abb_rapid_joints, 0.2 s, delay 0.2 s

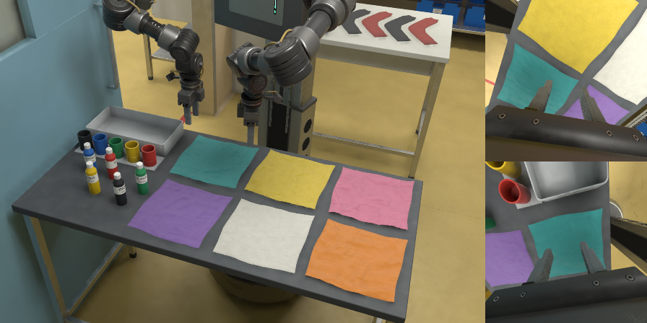R joints 81 11 -116 121 -70 -22 91, 346 -109 172, 0 0 -100, -96 -28 0, 51. L joints 83 13 -119 128 -69 -24 147, 328 131 183, 0 0 -100, 82 57 0, 50. Torso joints 945. Base. Camera 1478 931 1142, -64 -47 -61, -59 80 1
T_ROB_R: MoveAbsJ [80.9,11.2,-116.0,120.9,-70.4,-21.7,91.5], vmax, fine, tool0;
T_ROB_R: g_MoveTo 50.5;
T_ROB_L: MoveAbsJ [83.2,13.0,-118.7,127.6,-69.4,-23.6,146.9], vmax, fine, tool0;
T_ROB_L: g_MoveTo 49.9;
Set_torso [944.9];
Set_base [0.0,0.0,0.0];

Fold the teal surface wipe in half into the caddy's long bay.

T_ROB_R: MoveAbsJ [80.8,11.8,-115.8,121.2,-70.0,-21.9,91.1], vmax, fine, tool0;
T_ROB_L: MoveAbsJ [81.1,0.4,-118.0,123.0,-70.8,-22.6,141.5], vmax, fine, tool0;
